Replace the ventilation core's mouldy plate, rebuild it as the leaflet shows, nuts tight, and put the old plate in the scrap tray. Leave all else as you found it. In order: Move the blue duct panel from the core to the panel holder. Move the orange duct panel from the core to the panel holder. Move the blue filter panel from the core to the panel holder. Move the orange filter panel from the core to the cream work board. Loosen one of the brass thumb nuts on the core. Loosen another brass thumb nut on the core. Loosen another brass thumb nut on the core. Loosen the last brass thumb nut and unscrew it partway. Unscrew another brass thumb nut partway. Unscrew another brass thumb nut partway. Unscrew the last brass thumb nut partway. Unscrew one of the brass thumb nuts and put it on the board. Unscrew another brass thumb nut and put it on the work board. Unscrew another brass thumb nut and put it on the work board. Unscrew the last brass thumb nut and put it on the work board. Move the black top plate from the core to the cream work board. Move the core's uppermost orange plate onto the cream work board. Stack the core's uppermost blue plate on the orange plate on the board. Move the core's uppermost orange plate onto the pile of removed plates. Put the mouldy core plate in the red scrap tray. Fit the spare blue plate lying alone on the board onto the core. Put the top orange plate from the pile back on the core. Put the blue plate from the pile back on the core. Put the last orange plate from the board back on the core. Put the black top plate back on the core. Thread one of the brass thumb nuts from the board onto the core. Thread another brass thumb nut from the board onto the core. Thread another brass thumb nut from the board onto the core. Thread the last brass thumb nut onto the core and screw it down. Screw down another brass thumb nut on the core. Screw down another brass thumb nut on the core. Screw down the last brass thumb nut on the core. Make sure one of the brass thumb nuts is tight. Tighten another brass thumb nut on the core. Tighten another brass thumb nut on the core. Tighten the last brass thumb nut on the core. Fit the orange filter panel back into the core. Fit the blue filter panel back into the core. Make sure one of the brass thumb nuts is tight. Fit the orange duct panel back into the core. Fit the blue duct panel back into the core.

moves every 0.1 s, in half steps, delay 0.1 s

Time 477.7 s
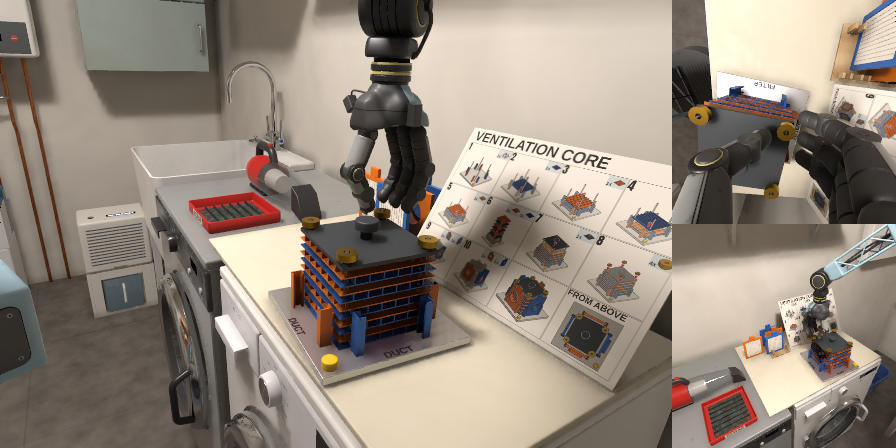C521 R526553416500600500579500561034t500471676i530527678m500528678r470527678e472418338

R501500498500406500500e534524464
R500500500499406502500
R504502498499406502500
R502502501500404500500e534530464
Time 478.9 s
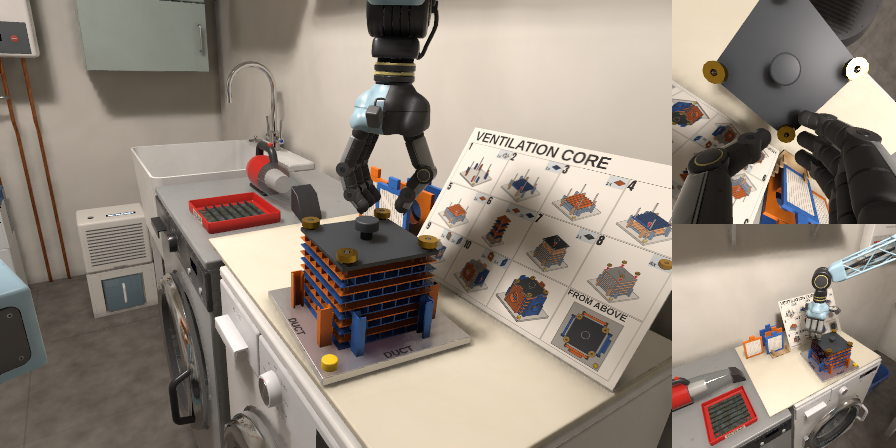C521 R527553416500600500406500535034t500471676i530527678m500528678r470527678e494437316

R499500502500410500500
R498500503500410500500e531546479
R499500502500410500500
R500502500500410500500
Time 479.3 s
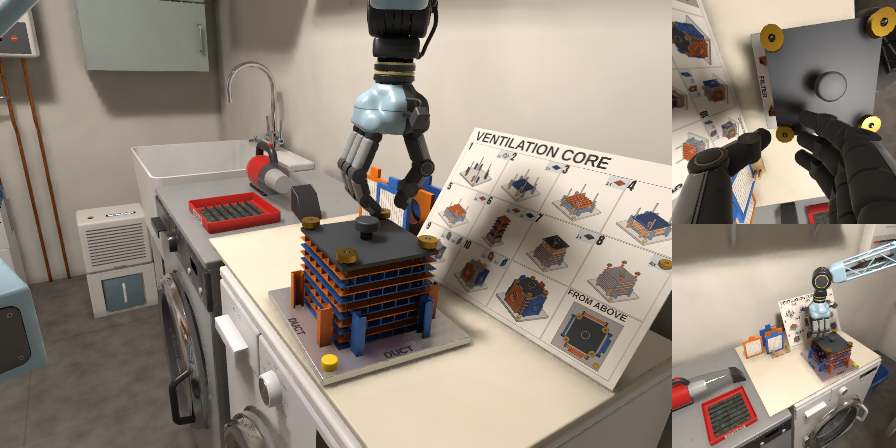C521 R527553417500600500405500468034t500471676i530527678m500528678r470527678e501447310

R499500502500410500500e528546484
R498500503500412500500
R499502502500430500500
R497502501500460500500
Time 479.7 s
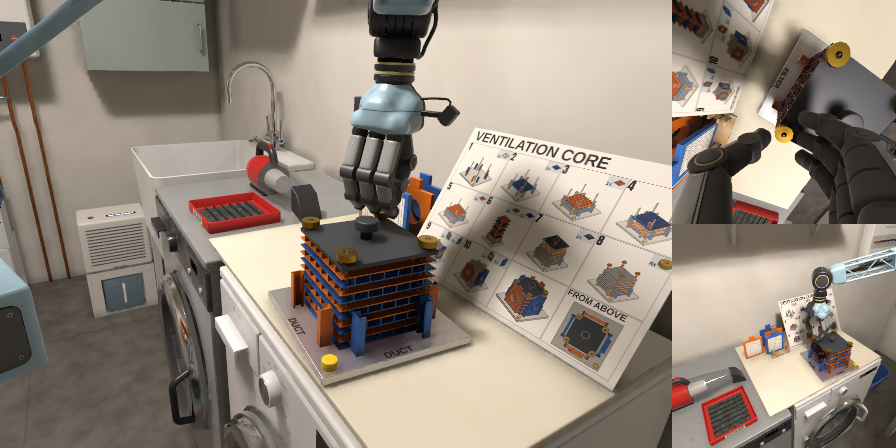C521 R527553417500600500444500417034t500471676i530527678m500528678r470527678e507456306

R500500500500482500500
R500498500500488500500
R500500500500488500500e505510496
R498500499500488500500
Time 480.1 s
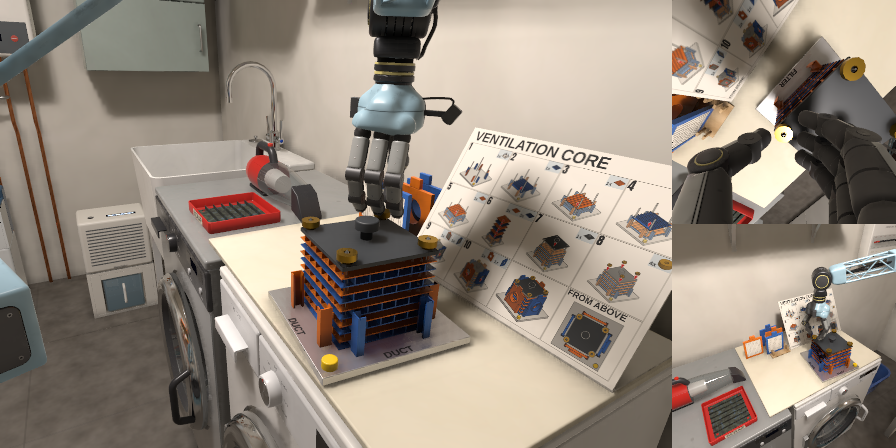C521 R527553417500600500459500409034t500471676i530527678m500528678r470527678e508459306

R500500500500490500500
R500500500500490500500
R499500502500488500500
R500500500500488500500
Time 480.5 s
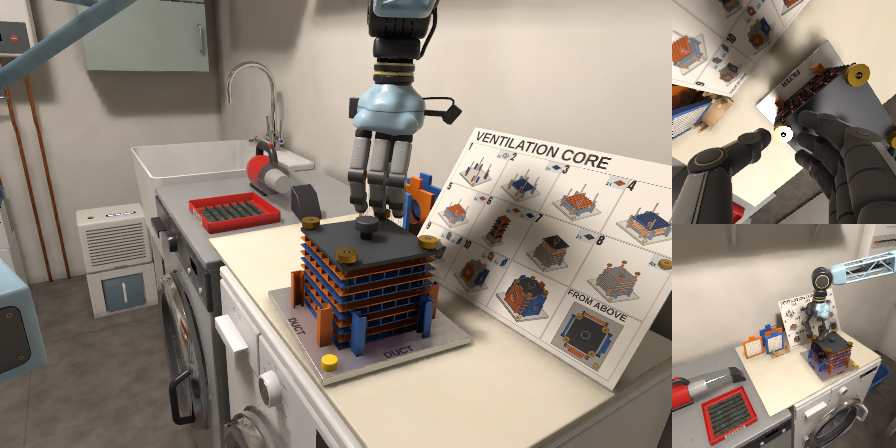C521 R526553417500600500466500406034t500471676i530527678m500528678r470527678e509461305

R500500500500488500500
R500500500500488500500
R498500499500488500500e505512496
R498500499500488500500
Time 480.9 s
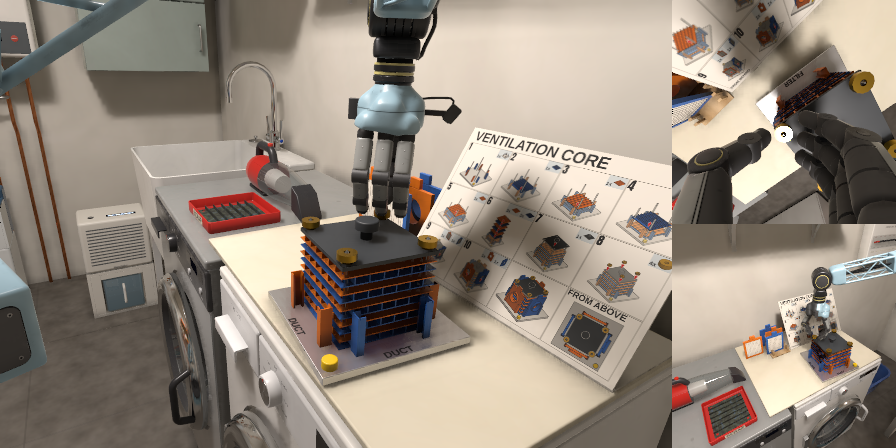C521 R526553417500600500475500403034t500471676i530527678m500528678r470527678e509462305

R500500500500488500500e509520496
R498500503500488500500e526554492
R497502501500488500500e538590487
R501502498500490500500e539604488
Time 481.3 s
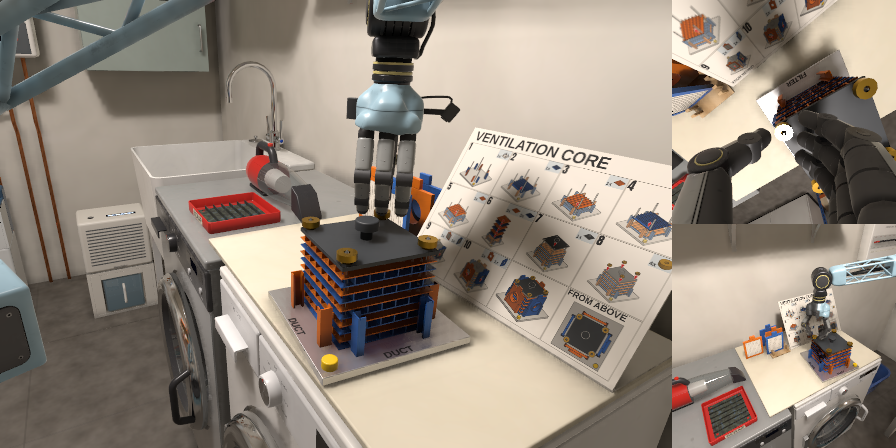C521 R526553417500600500484500401034t500471676i530527678m500528678r470527678e512468304

R501500498500494500500e525572493
R500500500e509526501
Re501502503
hold
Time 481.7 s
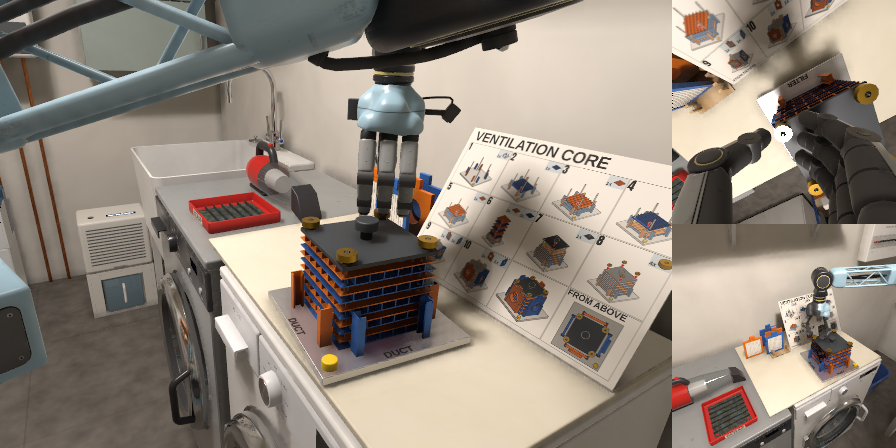C521 R526553417500600500488500401034t500471676i530527678m500528678r470527678e517483302

Rt500502500i500499500m500499500r500498500
R501506503498500499500t500505500i500496500m500495500r500495500
R501512505i500492500m500492500
R501514505t500505500i500496500m500496500r500495500
